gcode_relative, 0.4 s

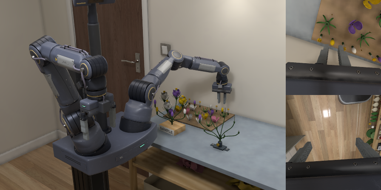R 358 -336 416, 0 0 -100, 0 100 0, 110. L 166 807 96, -4 12 -99, -95 -31 0, 23. Base. Camera 1239 -1063 973, -63 68 -36, 74 67 -4

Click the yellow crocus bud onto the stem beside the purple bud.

T2 G91 G1 X-3.3 Y11.5 Z-20.2
